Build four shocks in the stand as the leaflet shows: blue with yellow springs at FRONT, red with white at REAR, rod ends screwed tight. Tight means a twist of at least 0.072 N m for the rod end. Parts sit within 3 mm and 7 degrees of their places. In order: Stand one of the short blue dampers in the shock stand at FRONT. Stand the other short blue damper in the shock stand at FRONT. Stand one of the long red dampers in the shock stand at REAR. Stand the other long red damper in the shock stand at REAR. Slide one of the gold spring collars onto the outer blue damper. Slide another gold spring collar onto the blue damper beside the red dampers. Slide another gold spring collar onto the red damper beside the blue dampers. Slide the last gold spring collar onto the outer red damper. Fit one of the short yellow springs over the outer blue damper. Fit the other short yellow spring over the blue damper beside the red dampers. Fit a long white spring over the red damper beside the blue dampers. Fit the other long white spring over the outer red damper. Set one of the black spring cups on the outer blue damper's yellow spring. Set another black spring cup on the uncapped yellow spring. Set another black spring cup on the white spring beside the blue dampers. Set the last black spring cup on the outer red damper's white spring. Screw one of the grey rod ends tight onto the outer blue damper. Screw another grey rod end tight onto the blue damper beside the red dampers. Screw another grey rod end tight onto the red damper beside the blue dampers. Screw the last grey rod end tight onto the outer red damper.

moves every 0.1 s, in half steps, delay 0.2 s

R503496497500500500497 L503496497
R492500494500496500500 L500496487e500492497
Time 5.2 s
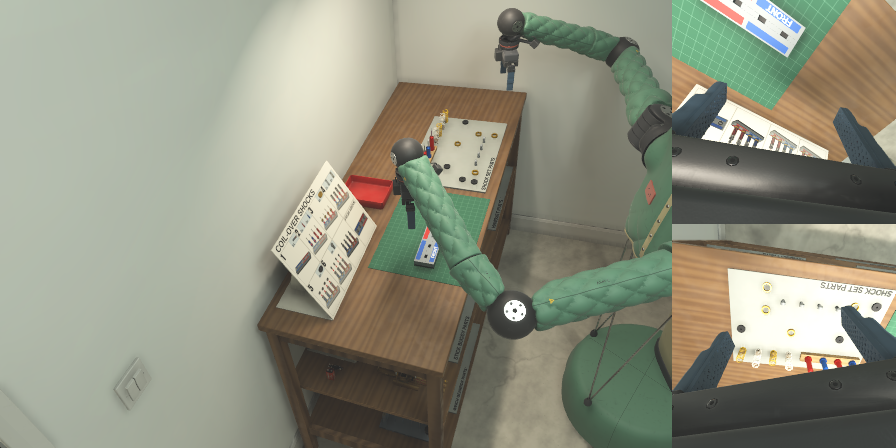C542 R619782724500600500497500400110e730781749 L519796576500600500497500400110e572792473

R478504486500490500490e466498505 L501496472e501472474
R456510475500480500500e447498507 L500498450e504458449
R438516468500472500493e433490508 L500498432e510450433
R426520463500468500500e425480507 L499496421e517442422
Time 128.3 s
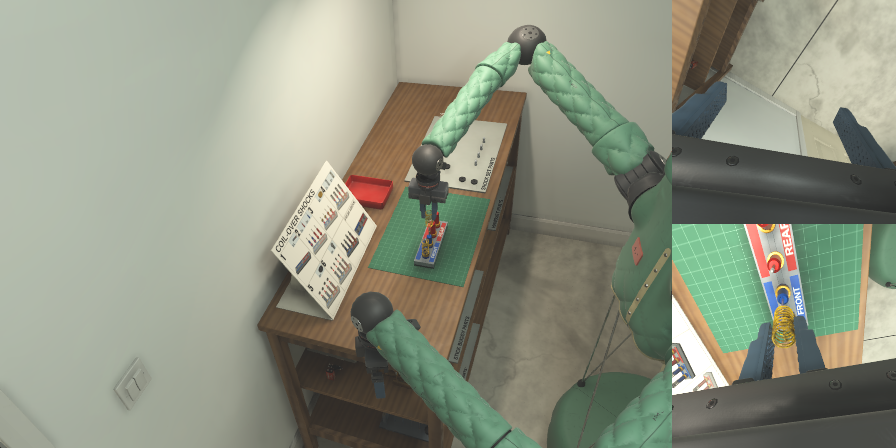C542 R534813589500600500593500464021e622722673 L489796443500600500497500400110e573769353

R502542501
R503534500
R504524498
R501518498
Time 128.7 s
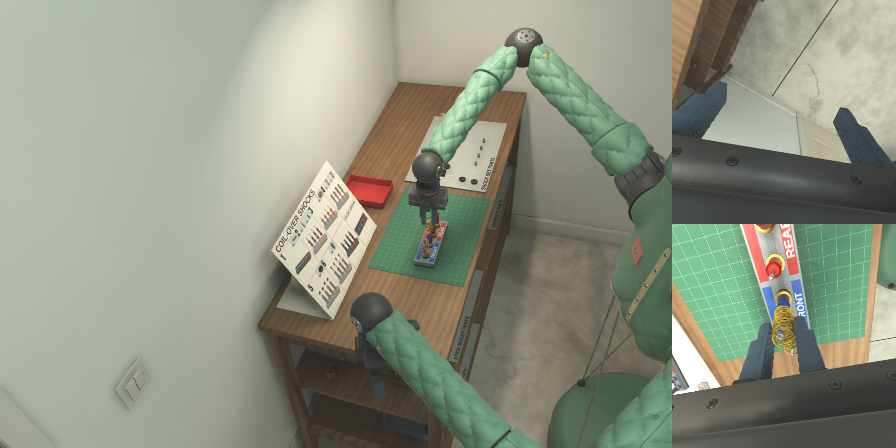C542 R534821590500600500593500464021e620724673 L488796443500600500497500400110e573769353

R501518498
R503522500
R503524500
R501522498
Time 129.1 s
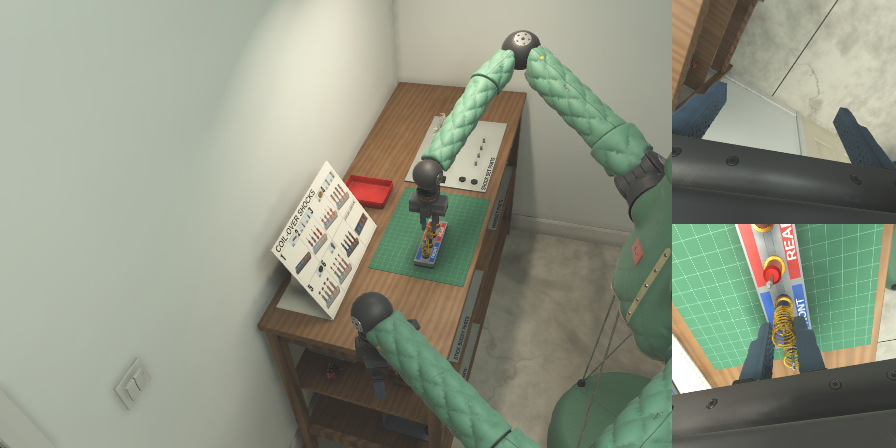C542 R534827590500600500593500464021e618725673 L489796443500600500497500400110e573769353

R501516498
R503506500
Re485510495
R503500500
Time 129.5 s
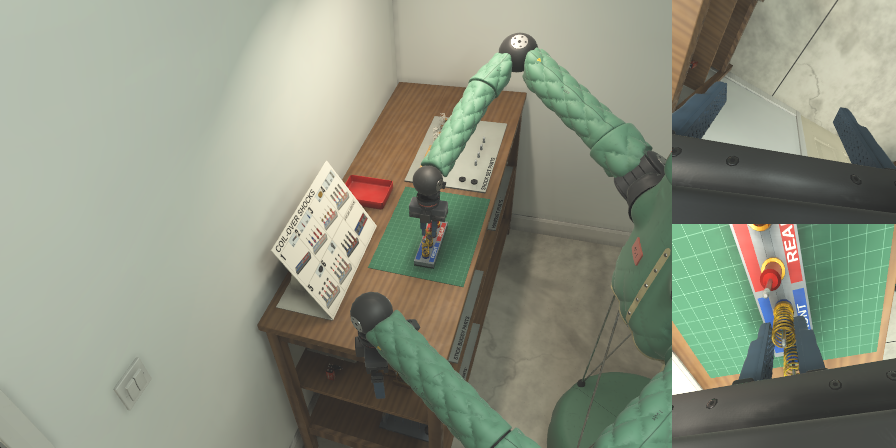C542 R534832590500600500593500464021e616727672 L488796443500600500497500400110e573769353

hold
R503500500500500500523
hold
hold
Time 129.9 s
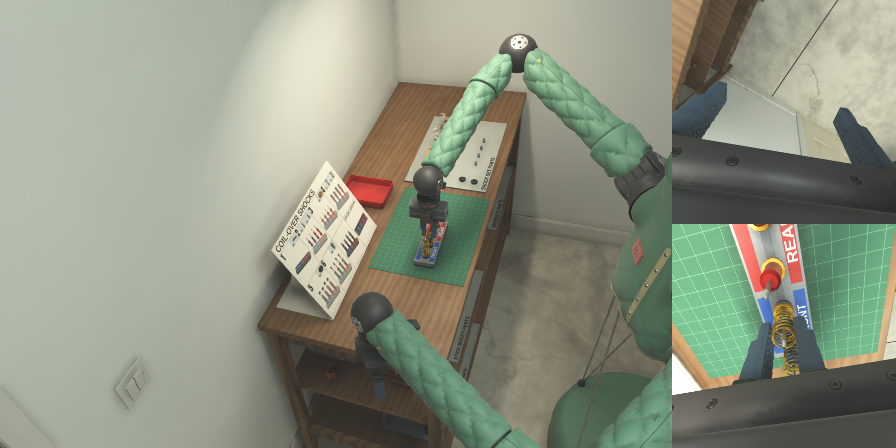C542 R534832590500600500593500464021e617727673 L489796443500600500497500400110e573769353

hold
hold
hold
hold
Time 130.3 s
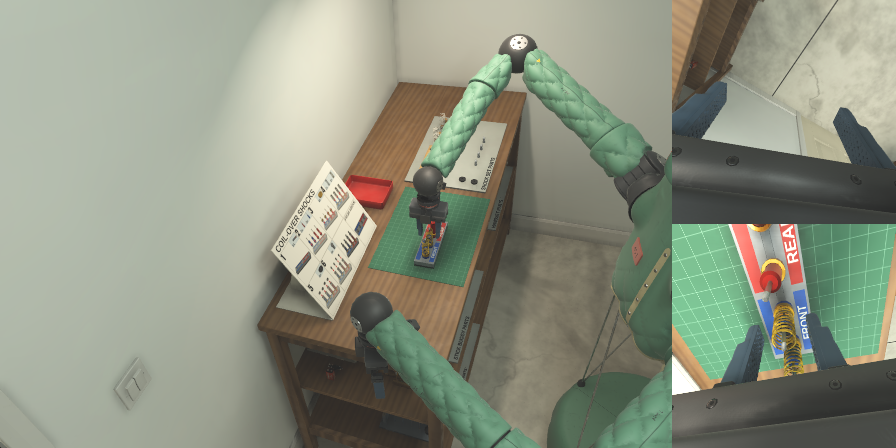C542 R534833590500600500593500464044e617728673 L488796443500600500497500400110e573769353

R501476498
R502456501
R505436515
R508426533
R512440557
